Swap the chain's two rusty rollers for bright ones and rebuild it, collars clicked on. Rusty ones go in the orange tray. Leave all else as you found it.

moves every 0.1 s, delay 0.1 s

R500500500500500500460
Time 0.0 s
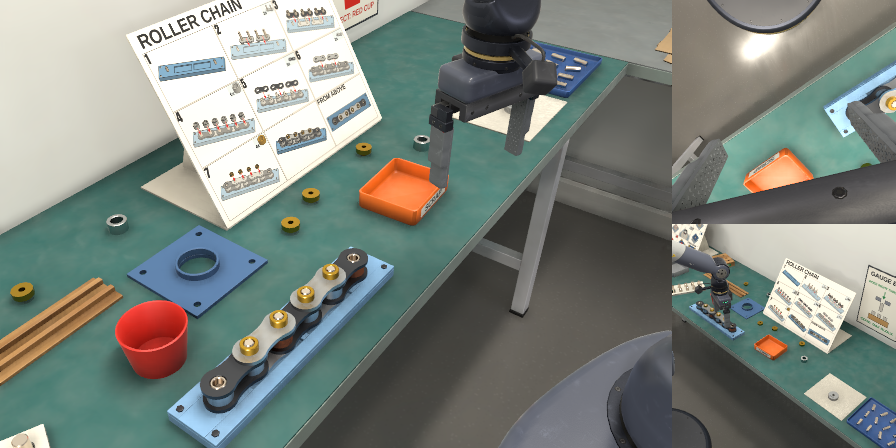C537 R541603412500600501418501443110e574495352

R495502499500504500460
R487506497500511501460
R481510495499516501460
R479511495499518500460
R478511495500519500460
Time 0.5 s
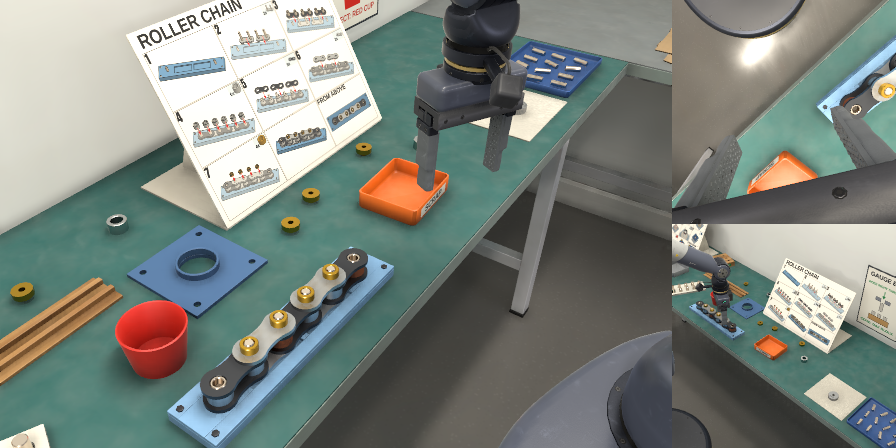C537 R533607411500600500408500462073e570496355

R478511495500519500461
R479511495500519500500
R479511495500519500500
R478511495500518500500
R478511496500518500500
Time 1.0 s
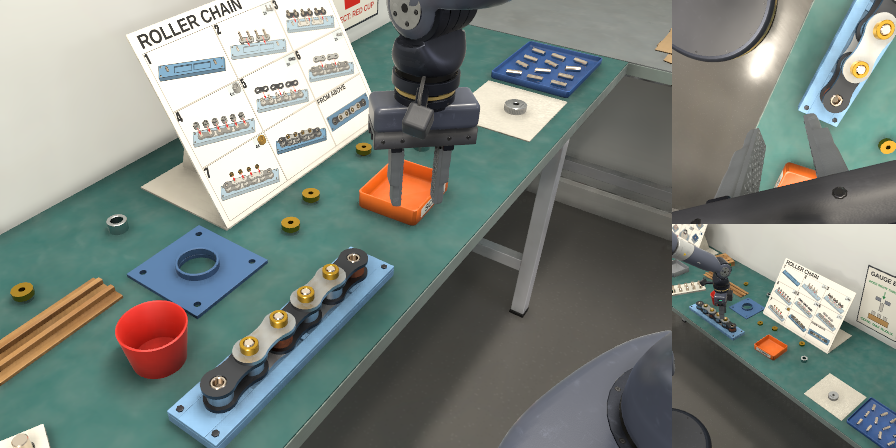C537 R520613408501600500400501497034e562499361

R478511495500519501500
R479511495500519501500
R479510495500519500500
R479511495500519500500
R479511495500518500500
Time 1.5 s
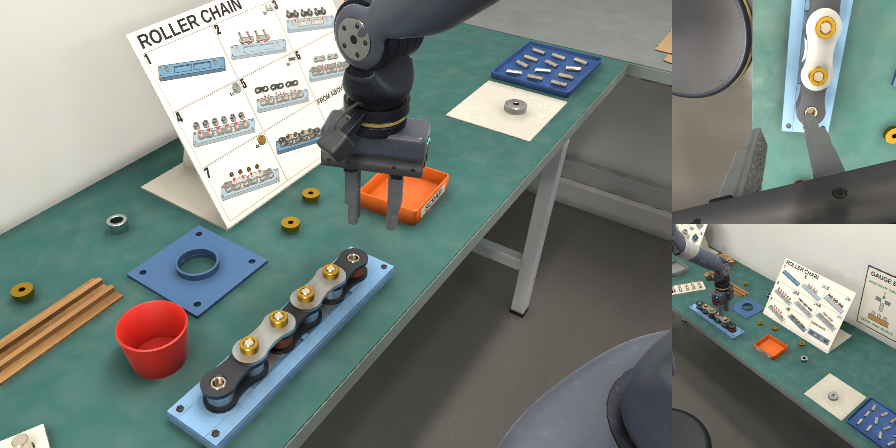C537 R508620406501600500406500533034e552502365

R479511495500518500500
R480512496500517501500
R483513496500515501500
R490510497500510500500
R497504499
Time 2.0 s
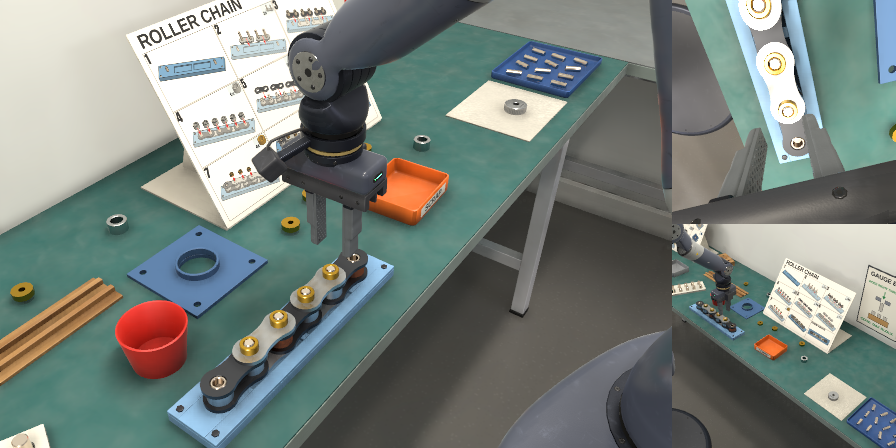C537 R498626404501600500419500559034e544507367

R500500500
R501499500500500501500
hold
hold
hold
hold
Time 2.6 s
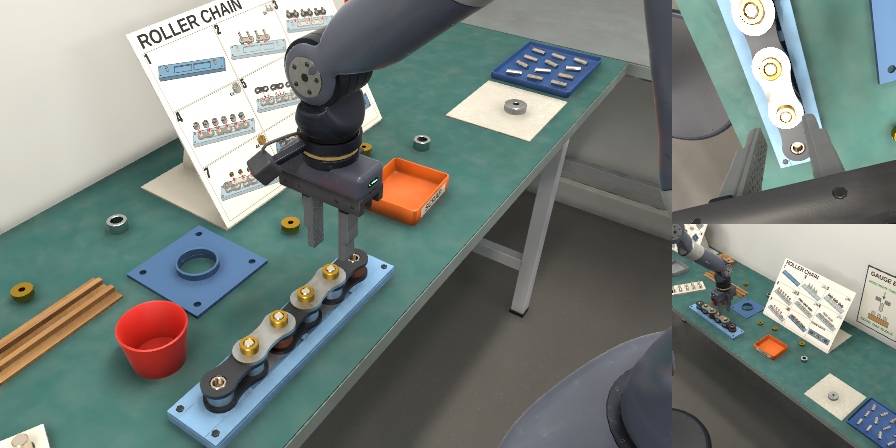C537 R498627404500600500419500559034e544507367

R502499500
hold
R501499500
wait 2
R500510501
R499520502
R500522501
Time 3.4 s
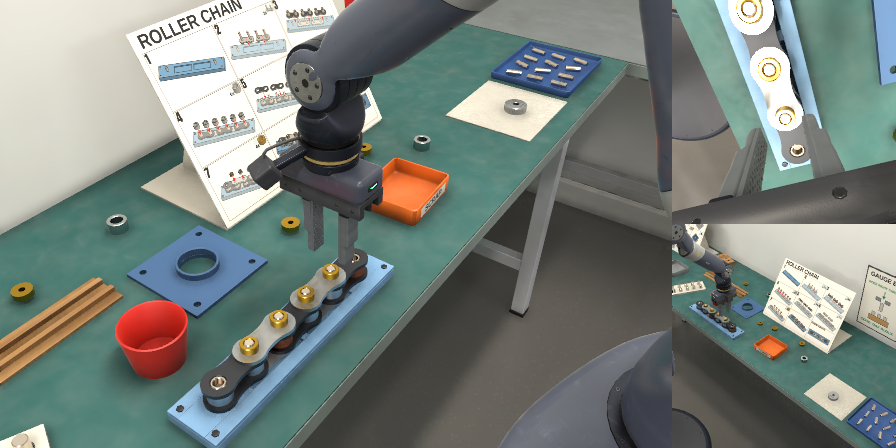C537 R498631404500600500419500559034e541509369

R501518500
R501511500
R501505500
hold
hold
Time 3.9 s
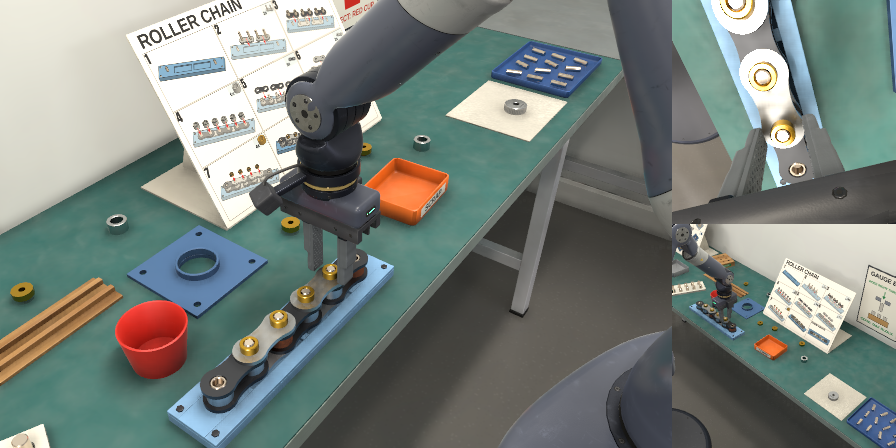C537 R498637404500600500419500559034e538511372

R501499500500500500476
hold
hold
hold
hold
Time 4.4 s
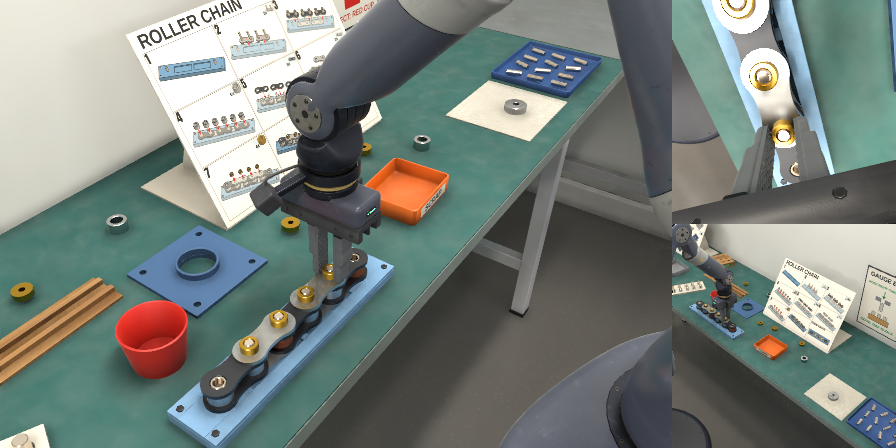C537 R498637404500600500419500559020e538511372

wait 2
R501498501
R502497502
R502494502
R501490501
R501488501
R500487501
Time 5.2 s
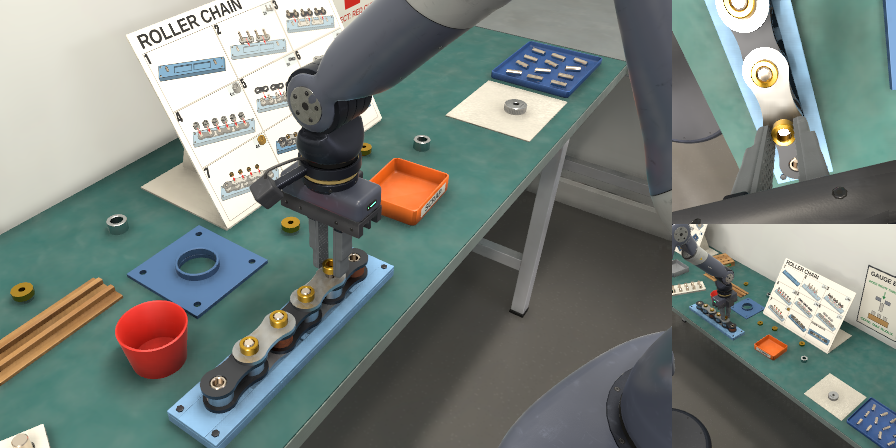C537 R498633405500600500419500559020e540510371

R491485503
R480487505
R468504508
R463525510
R470539509
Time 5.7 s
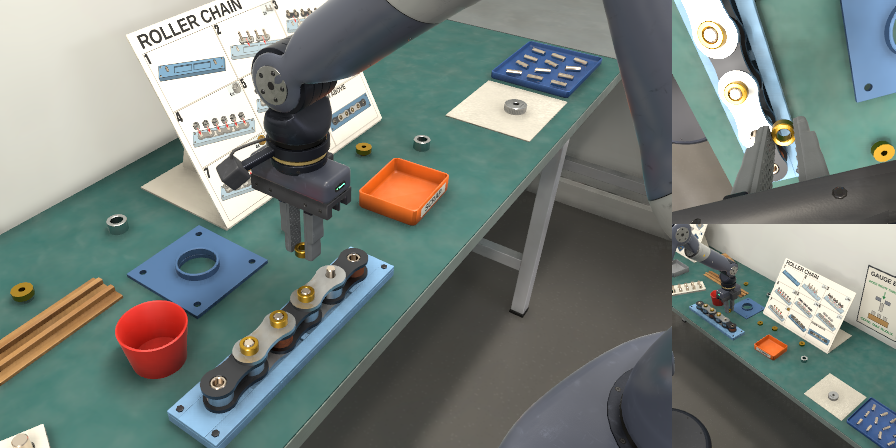C537 R485634408501600500419501559020e533516373

R481542505
R491533502
R498521501
R501509500
hold
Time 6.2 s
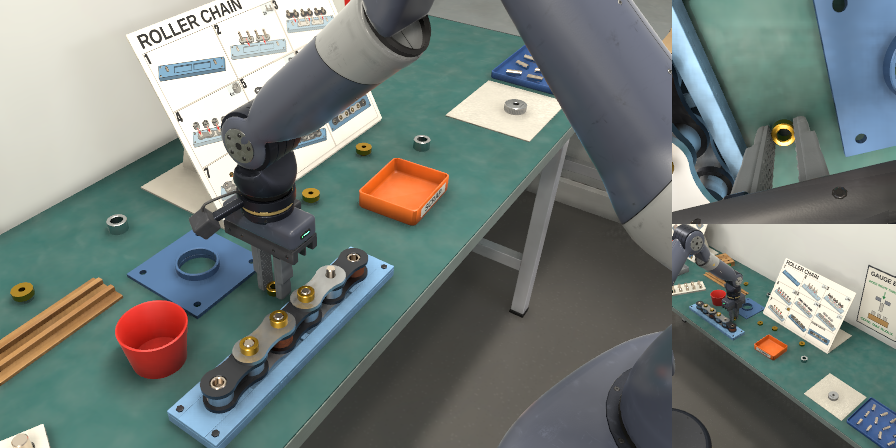C537 R479649410500600500419500559020e524526378

hold
R502500500500500500514
hold
R501500500
hold
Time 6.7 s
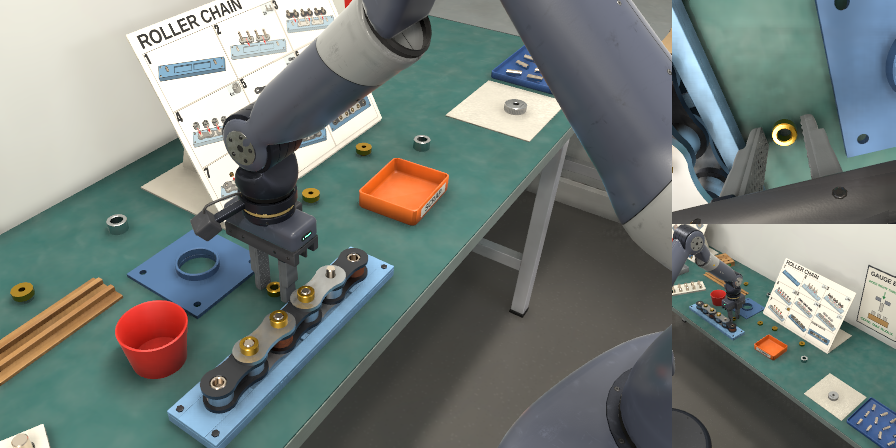C537 R479650410500600500419500559034e524526378

R501496499
R501490500
R503479497
R506467493
R512461484
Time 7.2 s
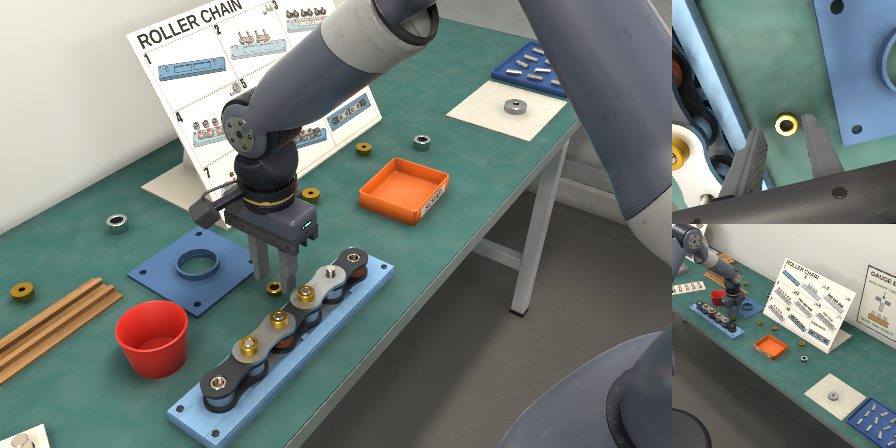C537 R480641409500600500419500559034e528520375

R518460475
R522473470
R522495470
R516512479
R507518490
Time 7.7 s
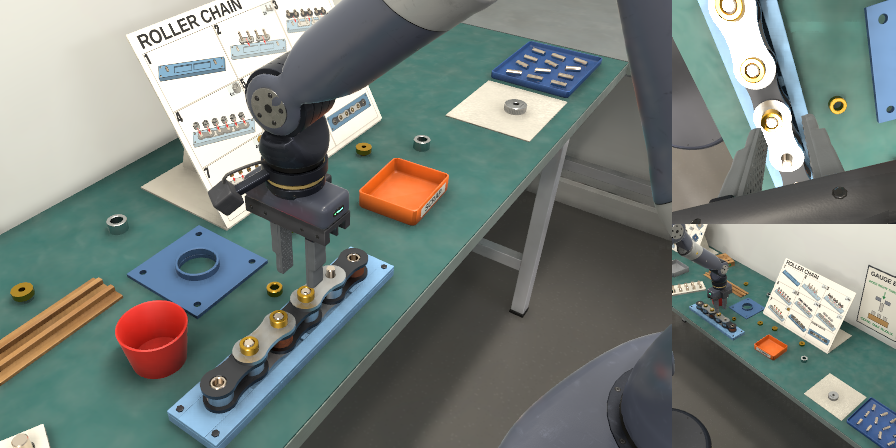C537 R490632394500600500419500559034e537510365

R502515498
R501507500
hold
hold
R501499500500500500476
hold
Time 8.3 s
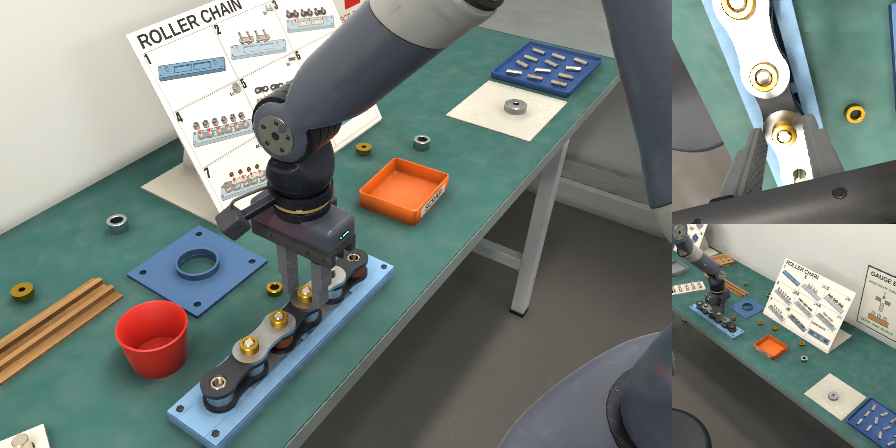C537 R490636394500600500419500559032e535512366

hold
hold
hold
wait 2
R500498498
R499496498
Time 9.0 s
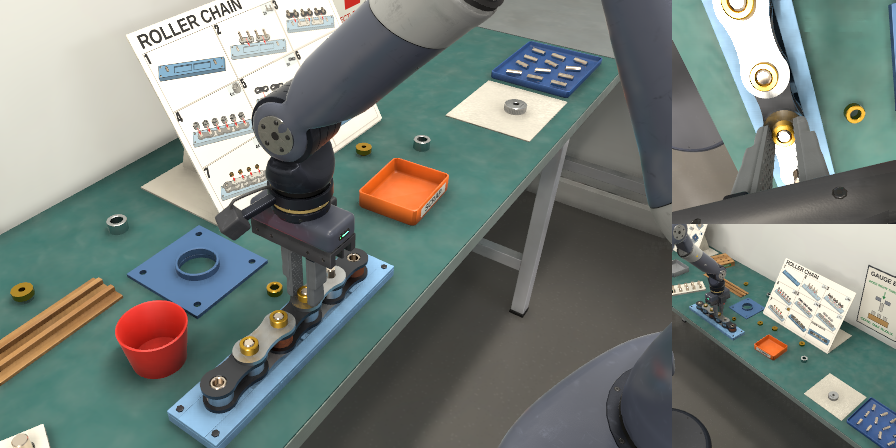C537 R490636394500600500419500559020e535511366

R500493498
R500488499
R500488499
R496487502
R488484509
